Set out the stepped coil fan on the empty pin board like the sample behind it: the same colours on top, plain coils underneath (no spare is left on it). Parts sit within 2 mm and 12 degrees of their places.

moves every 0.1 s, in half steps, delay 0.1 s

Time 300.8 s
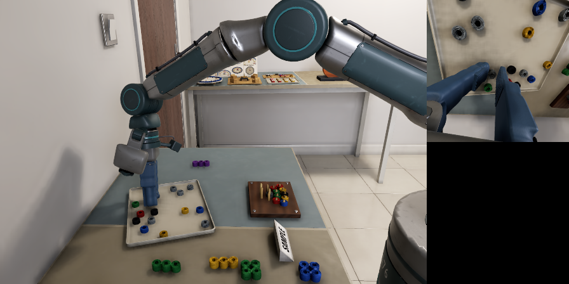C522 R457603412502597475506475403019e538502397

hold
hold
hold
R502500498500500500494
hold
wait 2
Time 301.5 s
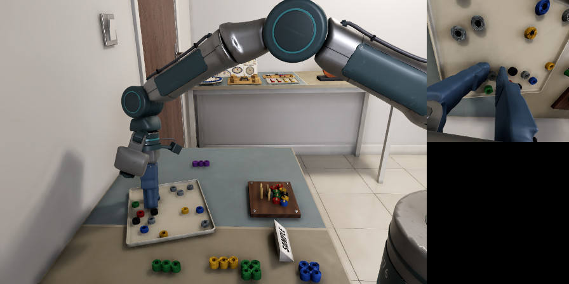C522 R457604412501597475506475403017e538503397

R502494498
R502480498
R514464499500500500507
R536450502
R564450505
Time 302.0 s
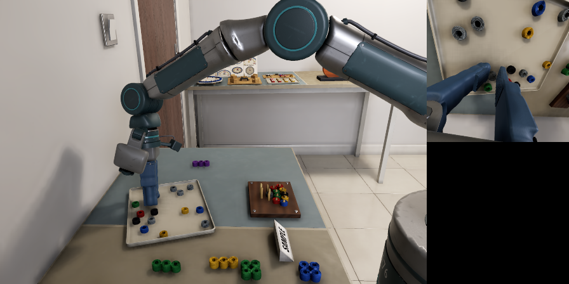C522 R458601412502597475506475403016e539501397

R590456508
R608466509
R617474511
R617480511500498498500
R617484511
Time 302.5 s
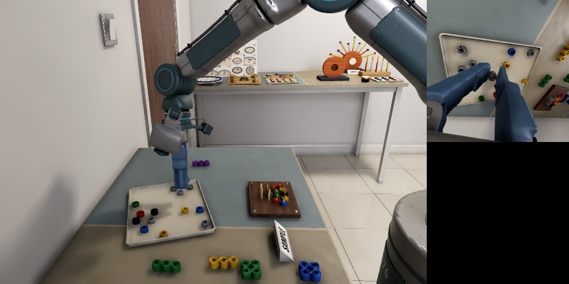C522 R479591414501597475506475403017e554481396

R617486511
R616490509
R616494510
R616496510
R614500510
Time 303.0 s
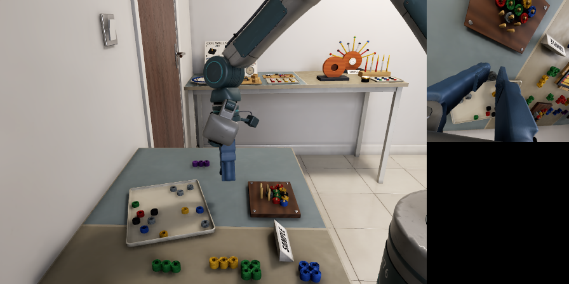C522 R508589417501597475507475403017e572467395

R606506510500498498500
R586512507
R556516504
R530512501
hold
